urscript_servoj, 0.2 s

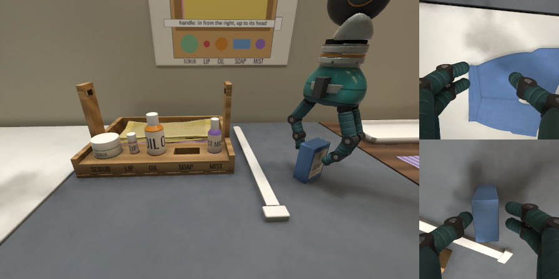R joints 111 73 -107 108 96 -61 -150, 474 -259 827, 0 0 -100, -91 -42 0, 41, tips 0 -30 145, 12 28 146, -12 29 146. L joints 97 82 -67 99 -81 93 -144, 504 330 971, 0 1 -100, -100 7 0, 49, tips 0 34 146, 12 -32 147, -12 -32 147. Torso joints 431. Base. Head -9 26. Camera 194 -14 998, 89 -14 -43, -15 -99 0
servoj([1.9292, 1.2742, -1.8666, 1.8813, 1.6686, -1.0667, -2.6197]) # right
rq_move(173) # right
set_thumb([0.000, -0.030, 0.145]) # right
set_index([0.012, 0.028, 0.146]) # right
set_middle([-0.012, 0.029, 0.146]) # right
servoj([1.6893, 1.4315, -1.1683, 1.7208, -1.4184, 1.6153, -2.5167]) # left
rq_move(156) # left
set_thumb([0.000, 0.034, 0.146]) # left
set_index([0.012, -0.032, 0.147]) # left
set_middle([-0.012, -0.032, 0.147]) # left
set_torso([0.431])
set_base([0.000, 0.000, 0.0000])
set_head([-0.1506, 0.4498])

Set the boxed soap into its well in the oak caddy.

rq_move(172) # right
servoj([1.6860, 1.4343, -1.1660, 1.7132, -1.4169, 1.6157, -2.5517]) # left
set_head([-0.1478, 0.4496])
